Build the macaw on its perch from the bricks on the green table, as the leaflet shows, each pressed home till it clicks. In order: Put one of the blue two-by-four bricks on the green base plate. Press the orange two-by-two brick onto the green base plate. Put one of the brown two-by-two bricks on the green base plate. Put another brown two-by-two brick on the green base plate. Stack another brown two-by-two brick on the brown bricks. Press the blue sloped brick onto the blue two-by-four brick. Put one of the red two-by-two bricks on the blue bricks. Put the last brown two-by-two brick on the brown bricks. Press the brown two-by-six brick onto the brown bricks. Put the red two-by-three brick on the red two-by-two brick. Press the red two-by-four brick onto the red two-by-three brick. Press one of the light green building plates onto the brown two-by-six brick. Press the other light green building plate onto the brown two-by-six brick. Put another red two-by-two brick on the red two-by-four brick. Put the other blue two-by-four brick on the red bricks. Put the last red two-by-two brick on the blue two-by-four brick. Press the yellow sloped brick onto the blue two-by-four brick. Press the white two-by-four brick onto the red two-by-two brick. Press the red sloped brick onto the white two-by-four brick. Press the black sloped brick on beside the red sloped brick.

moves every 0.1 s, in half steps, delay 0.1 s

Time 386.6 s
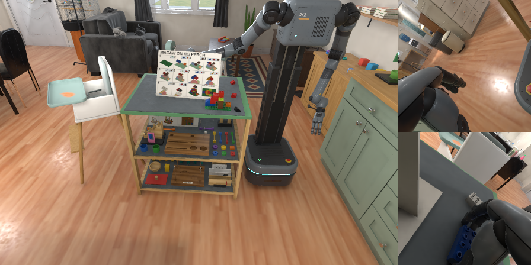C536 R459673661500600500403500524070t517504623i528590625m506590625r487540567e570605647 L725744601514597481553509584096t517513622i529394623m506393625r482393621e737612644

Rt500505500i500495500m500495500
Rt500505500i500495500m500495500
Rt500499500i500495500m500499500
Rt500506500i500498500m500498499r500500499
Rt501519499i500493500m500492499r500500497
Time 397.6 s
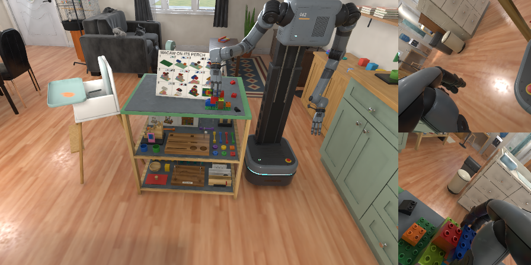C536 R530652565500600500496500400057t517510623i527583624m506583624r486543556e585605657 L725745601514597481553509584096t517513622i529394623m506393625r482393621e737612644

R500500500t502534494
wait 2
Rt502526496i499488499m500488498
Rt500509500i500496500m500496500
Rt500499500i500501500m500501500
Rt500499500i500501500m500501500
Rt500499500i500502500m500502500
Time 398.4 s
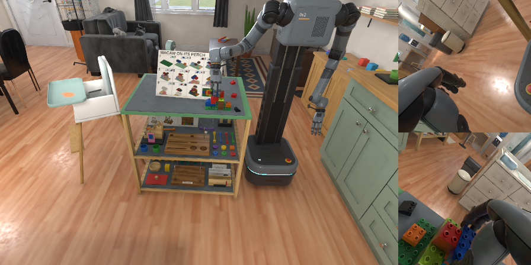C536 R530652565501600500496500400061t517507623i527585624m506585625r486543556e585605657 L725744601514597481553509584096t517513622i529394623m506393625r482393621e737612644

Rt500498500i500502500m500502500
Rt500494500i500505500m500506500r500499502
Rt500491500i501508500m500509500r500499505
Rt500494500i501506500m500506500r500499505
Rt500498500i500502500m500502500r500499505
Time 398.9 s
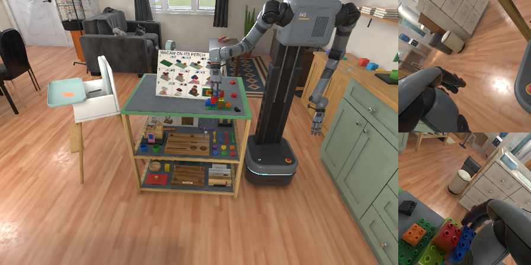C536 R530652565501600500496500400076t517500624i528592625m506593625r487542560e585605657 L724744601514597481553509584096t517513622i529394623m506393625r482393621e737612644

R500498500t500501500r500499505
R500488500r500499504
R497472501r500499503
R491446499498504499500
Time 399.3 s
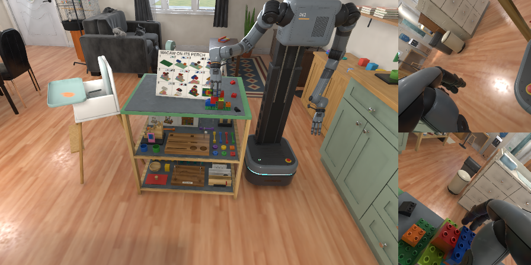C536 R530650565501600500496500400077t517500623i528593625m506594625r487541566e584605658 L724744601514597481553509584096t517513622i529394623m506393625r482393621e737612644

R479426499496512495500
R465412499493522489500
R457408501495532482500
R466416498505542477500
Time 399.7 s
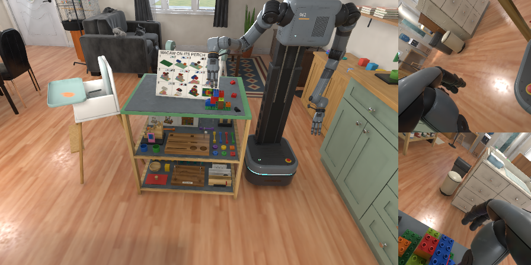C536 R524634565506600496484497401077t517500623i528593625m506594625r487540567e580603658 L725744601514597481553509584096t517513622i529394623m506393625r482393621e737612644

R486430491516550475500
R510454480530556479500
R526480474542560486500
R534506476545566500500
